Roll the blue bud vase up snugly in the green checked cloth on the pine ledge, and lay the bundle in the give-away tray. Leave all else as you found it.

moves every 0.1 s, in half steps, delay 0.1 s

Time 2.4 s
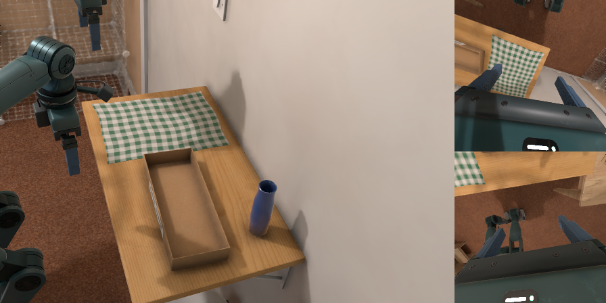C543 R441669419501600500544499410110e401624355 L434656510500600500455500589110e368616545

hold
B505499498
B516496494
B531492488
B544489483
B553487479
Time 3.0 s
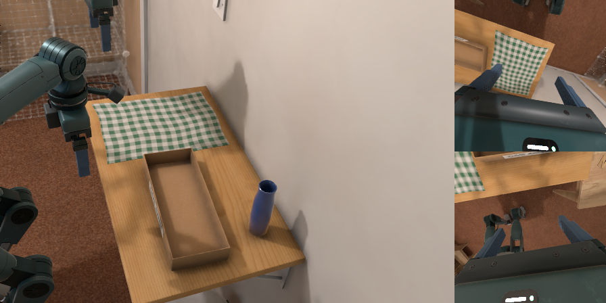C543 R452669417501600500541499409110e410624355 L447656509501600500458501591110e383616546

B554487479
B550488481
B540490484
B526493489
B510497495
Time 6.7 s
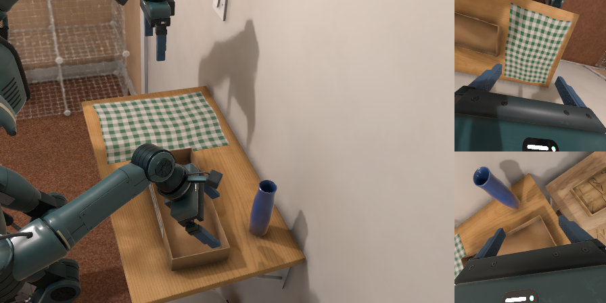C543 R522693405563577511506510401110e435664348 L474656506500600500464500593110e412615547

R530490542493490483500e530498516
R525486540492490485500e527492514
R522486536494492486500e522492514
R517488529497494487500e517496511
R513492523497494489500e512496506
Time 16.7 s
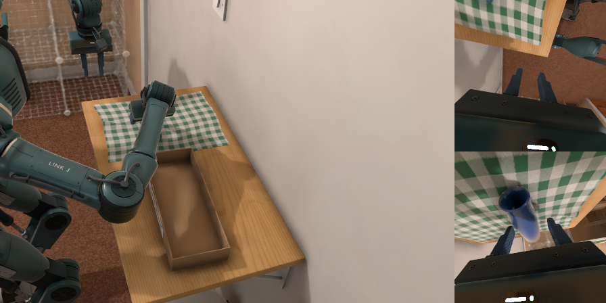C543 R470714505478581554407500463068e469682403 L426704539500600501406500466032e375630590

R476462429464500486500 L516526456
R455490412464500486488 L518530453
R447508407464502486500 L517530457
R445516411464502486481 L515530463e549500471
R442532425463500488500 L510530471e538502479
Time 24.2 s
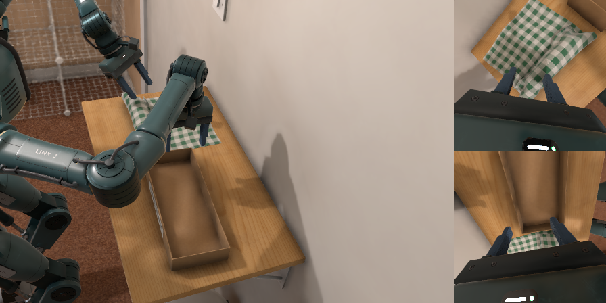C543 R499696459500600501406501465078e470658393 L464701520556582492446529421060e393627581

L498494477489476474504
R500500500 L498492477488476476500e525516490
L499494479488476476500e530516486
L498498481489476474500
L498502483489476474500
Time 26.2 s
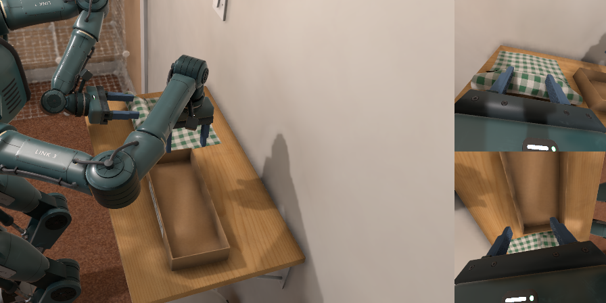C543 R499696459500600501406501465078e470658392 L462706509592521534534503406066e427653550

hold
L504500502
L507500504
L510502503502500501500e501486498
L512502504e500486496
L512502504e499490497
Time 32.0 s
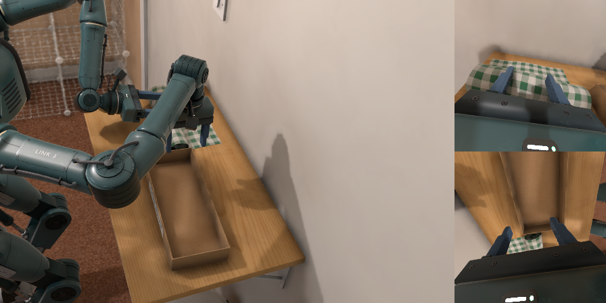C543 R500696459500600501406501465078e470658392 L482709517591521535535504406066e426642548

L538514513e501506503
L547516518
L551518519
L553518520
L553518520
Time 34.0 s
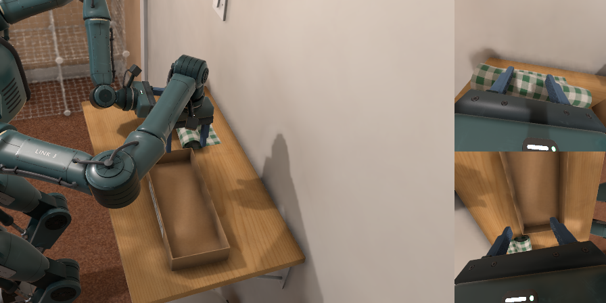C543 R499696459500600501406501465078e470658392 L491707520592521534534504406066e425640549

hold
L505504503
L513508505
L517514506
L520516506
L529512510
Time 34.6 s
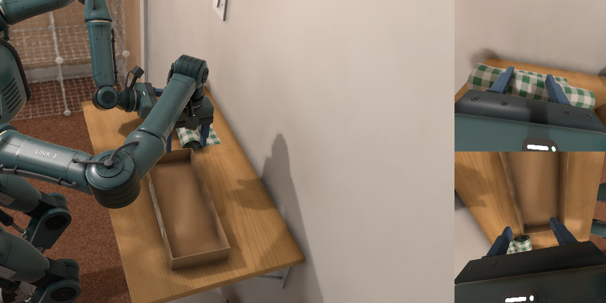C543 R500696459500600501406501465078e470658392 L494709521591521535535504406066e425642549

L538514513
L547518518e504512497
L551518519e505512496
L553520520e504518500
L554520521e505520498
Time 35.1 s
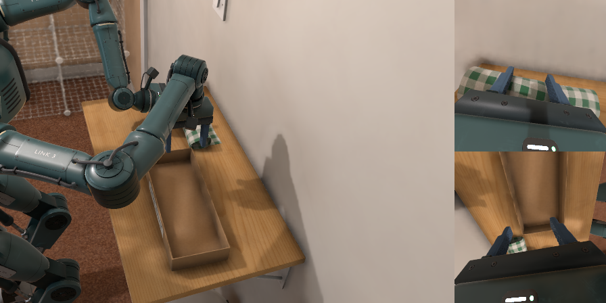C543 R499696459501600501406501465078e470658392 L506709525592519535535505406066e426645548

L554520521e505524498
L551520519e507526495
L539518516e505520494
R501500503 L528514512
R503502515 L514502507
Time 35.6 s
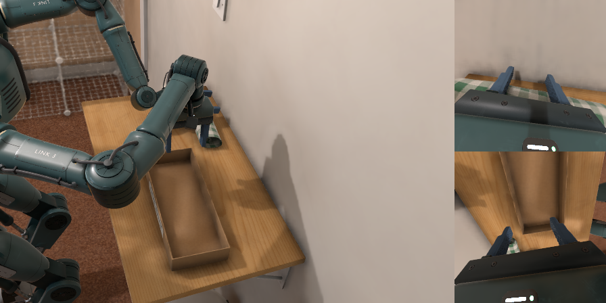C543 R499696459501600501406501465078e470658392 L518711529592520535535505406066e427649547

R506504532 L501486507496498503500
R509508556 L481466519495492504500
R510510577 L463452533495484506500
R511512591 L444454548493478510500e474442529
R515514598 L431464559494474512500e467442534
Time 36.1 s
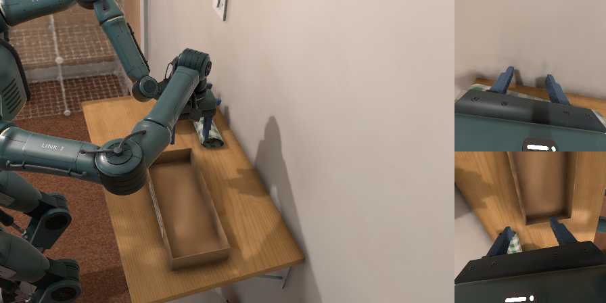C543 R501698473500600500406500465078e473658408 L514704535587526541542504409066e423639552

R515514598 L424472564494476512500e463454542
R515514598 L423480566492478512500e456468556
R512512594506500496500 L424480569493478510500e453478561
R508514590512500495500 L422482568493478510500e448494570
R504514579520500492500 L423482566493480510500
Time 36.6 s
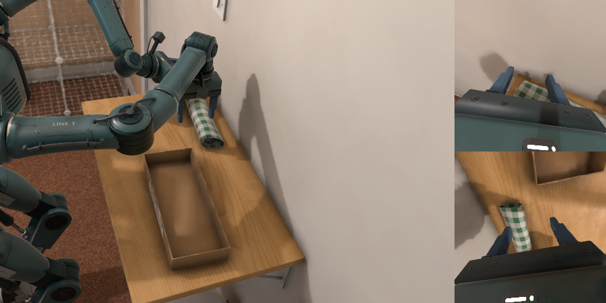C543 R505702499501600503406502465078e471658433 L494697552574538556560503420066e411631567

R502514571526502489500 L426484565493480510500
R500512561531502489500 L439486552495484509500e453498543
R498512553531502489500 L457490536497488505500e462508539
R498510539524502492500 L477496519498492504500e481512524
R498504526516500495500 Le494504508
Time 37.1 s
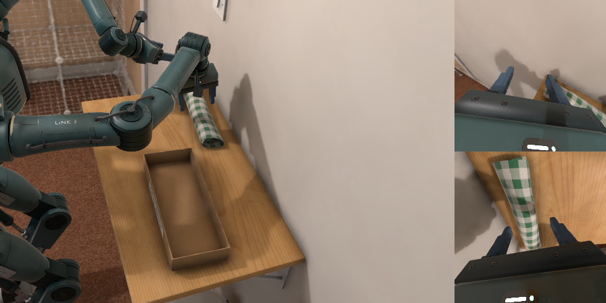C543 R505705514509597524406516469078e471662433 L478694565563545563569503428066e400631578

R500502513
R501500503503500499500
hold
hold
R504510505
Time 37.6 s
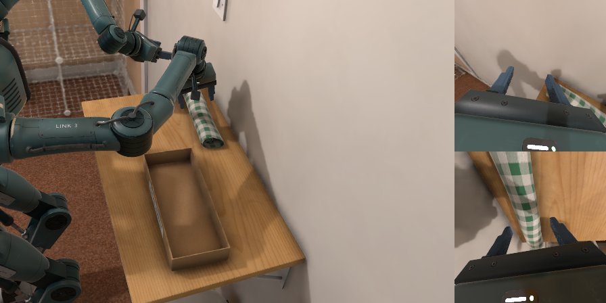C543 R504705518511595531407521470078e471664432 L477693565562546564571503429066e399632579

R509524509500502500500
R512540515
R512550520500502500500
R511550519
R506544514
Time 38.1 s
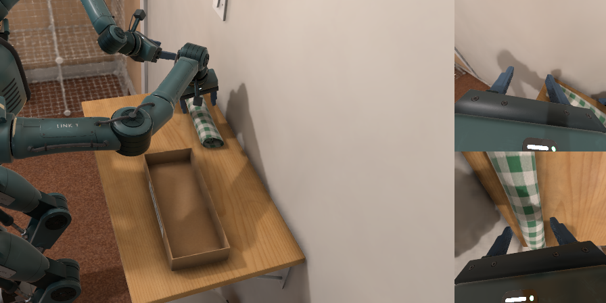C543 R507714521511595530406520471078e469669438 L477693565562546564571503429066e399631578

R504532509
R502518505
R501508503
hold
hold
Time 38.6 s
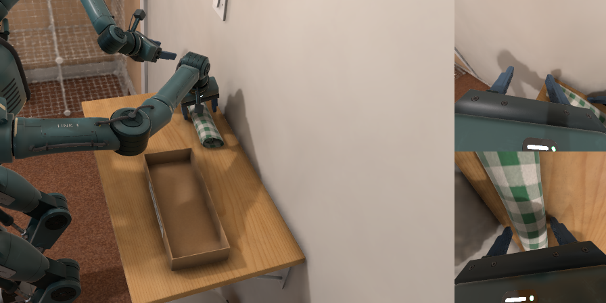C543 R508720523511595530406521471078e469671440 L477693565562546564571503429066e399631578

R500504500501500498460
R500504500501500498460
R502504501501500498460
R502502501500500500467
hold
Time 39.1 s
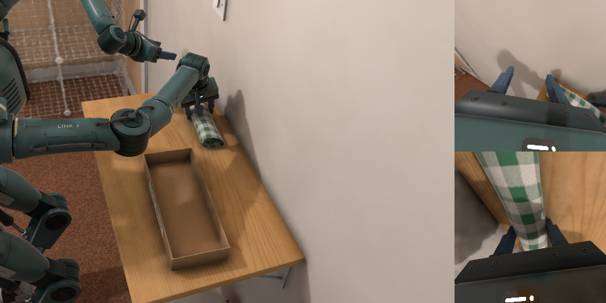C543 R508720523512594531406521471054e469671439 L477693565562546564571503429066e399632578

hold
hold
hold
R501486498
R498472495
R497450487
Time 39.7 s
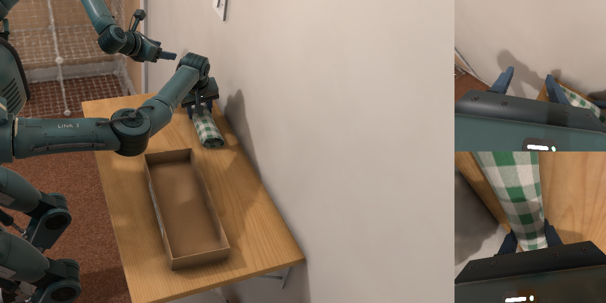C543 R508720523511595531406521471048e469670439 L477693565562546564571503429066e399632578

R498432477
R501426462 L500500500
R505434446
R506448431
R505460420
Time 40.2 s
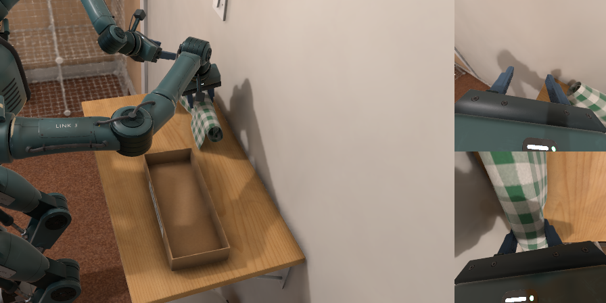C543 R508703515512594531407521471048e471663431 L477693565562546564571503429066e399632578

R506478409
R506490404
R506498402
R504498401
R503498403500498500500
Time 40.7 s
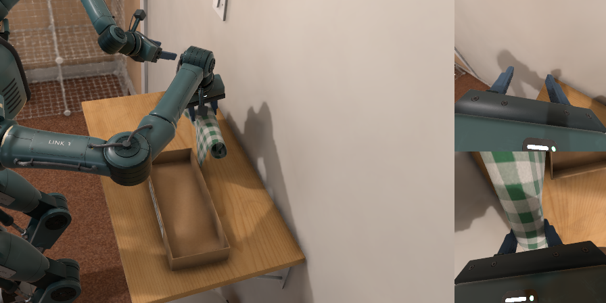C543 R510698491512594531407521471048e473662408 L477694565562546564571503429066e399632579

R505498403
R505498403
R506498402
R506500402499498502500
R508502405
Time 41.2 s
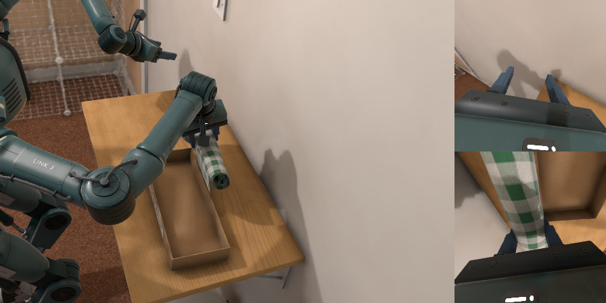C543 R511697464512594531407521471048e467664385 L477694565562546564571503429066e399632579

R512510412
R517520419
R516524438
R513518462
R507510481
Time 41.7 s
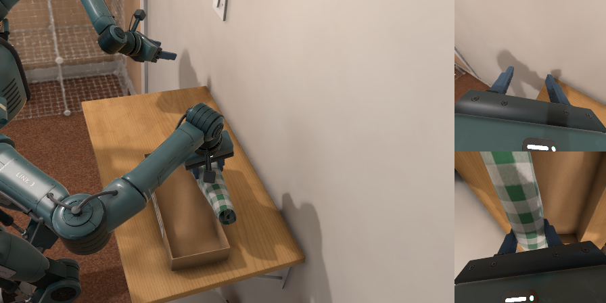C543 R515702441511594531407521470048e459666371 L477693565562546564571503429066e399632579

hold
hold
hold
R497500501
R489508499
R480518494
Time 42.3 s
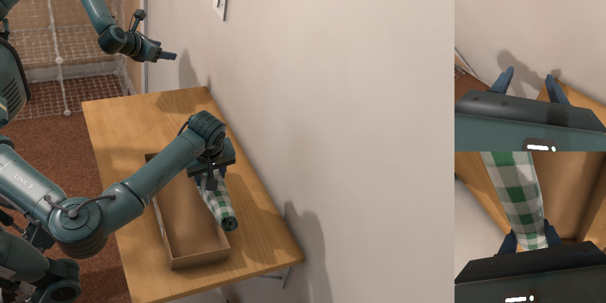C543 R515703440511594531407521470048e458666370 L477693565562546564571503429066e399632579

R470528489498500504500
R458534485498500508500
R453534487496498512500
R454532485495498513500
R462530487495500513500
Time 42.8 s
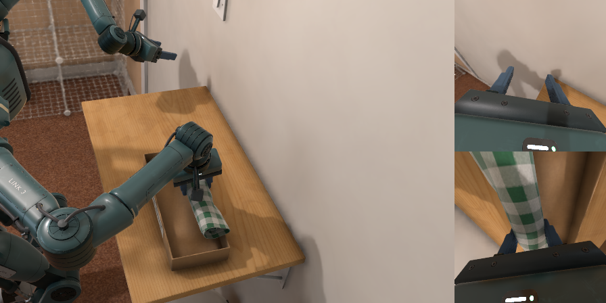C543 R507710437506595529406516469048e455668365 L477693565562546564571503429066e399632578

R467530490496502516500
R479526493497500514500
R488524496496500512500
R494518499496500507500
R498510499498500504500
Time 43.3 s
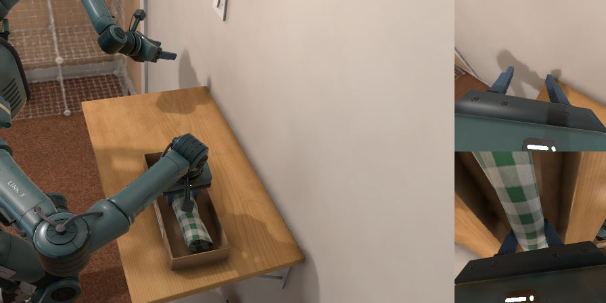C543 R499718434494597525405503469048e454670364 L477693565562546564571503429066e399632579

hold
R500500500499500502500
hold
hold
hold
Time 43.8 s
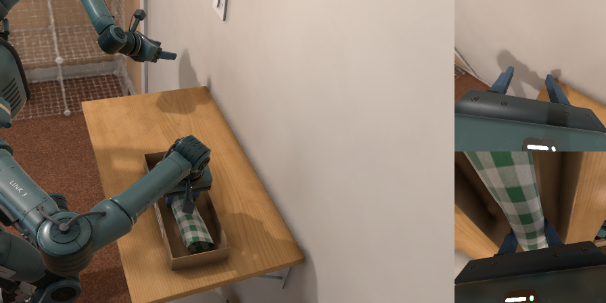C543 R499719434492597524405500469048e454670365 L477693565562546564571503429066e399632578

R500502500500500500514
hold
hold
hold
R500498500e499490497
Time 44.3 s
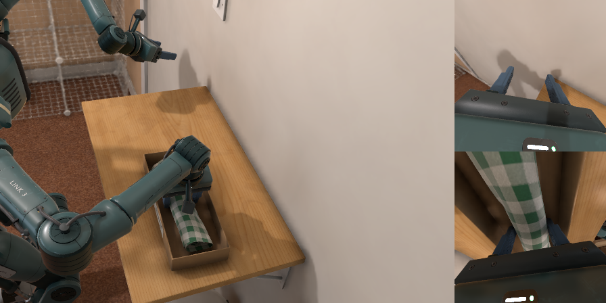C543 R499720434492597524405500469062e454670365 L477693565562546564571503429066e399632578

R501488498
R502474492
R504454488
R504436484
R498426479
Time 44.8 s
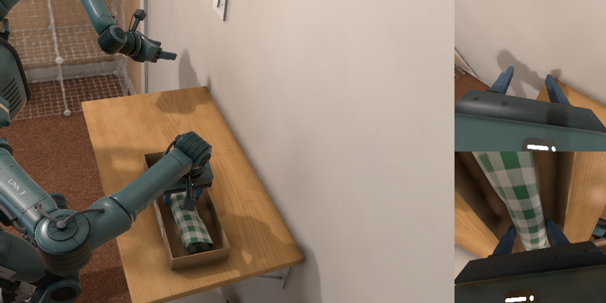C543 R499714433492597524405500469062e454668364 L477693565562546564571503429066e399632578

R488424476
R480424474
R473428473
R476444476
R483464485
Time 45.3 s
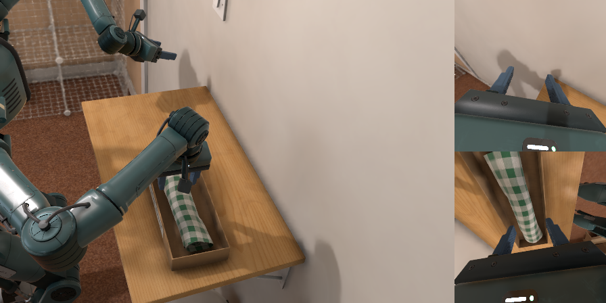C543 R495692426492597525405501469062e450662360 L477693565562546564571503429066e399632578

R492482494
hold
hold
hold
hold
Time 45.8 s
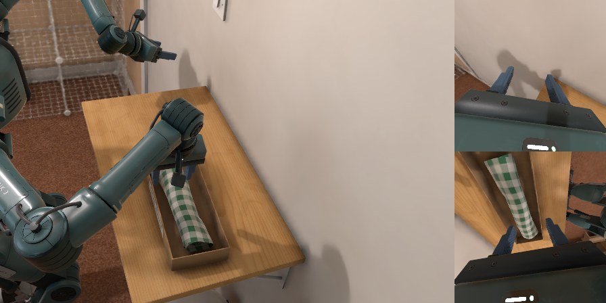C543 R493689424492597525405500469062e450661360 L477693565562546564571503429066e399632578

hold
hold
hold
hold
hold
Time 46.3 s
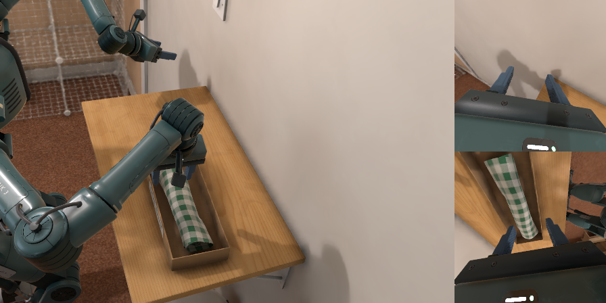C543 R493689424492597525405500469062e450661360 L477693565562546564571503429066e399632578

done
